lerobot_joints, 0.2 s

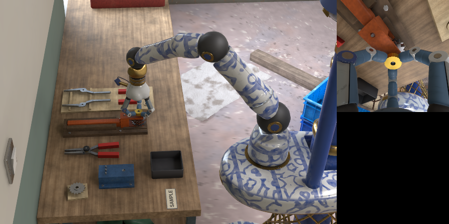R joints 8 35 -26 92 17 58 117, 506 -221 66, 0 0 -100, -92 -40 0, 23, tips 0 -20 131, 17 10 132, -17 9 132. Torso joints 503. Base. Camera 545 1408 1375, -7 -78 -62, -100 8 1
{"j1.pos": 7.9, "j2.pos": 34.6, "j3.pos": -26.0, "j4.pos": 91.7, "j5.pos": 17.3, "j6.pos": 58.0, "j7.pos": 117.2, "grip.pos": 16, "thumb_x.pos": 0.0, "thumb_y.pos": -19.6, "thumb_z.pos": 131.5, "index_x.pos": 16.9, "index_y.pos": 10.1, "index_z.pos": 132.1, "middle_x.pos": -17.3, "middle_y.pos": 9.3, "middle_z.pos": 132.1, "t1.pos": 502.5, "forward.pos": 0.0, "left.pos": 0.0, "turn_left.pos": 0.0}

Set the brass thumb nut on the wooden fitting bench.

{"j1.pos": 12.3, "j2.pos": 33.8, "j3.pos": -19.9, "j4.pos": 91.3, "j5.pos": 13.4, "j6.pos": 57.9, "j7.pos": 93.1, "grip.pos": 6, "thumb_x.pos": 0.0, "thumb_y.pos": -9.0, "thumb_z.pos": 124.5, "index_x.pos": -0.3, "index_y.pos": 0.4, "index_z.pos": 120.1, "middle_x.pos": 0.5, "middle_y.pos": 0.1, "middle_z.pos": 119.4, "t1.pos": 502.6, "forward.pos": -0.2, "left.pos": 0.1, "turn_left.pos": 0.0}
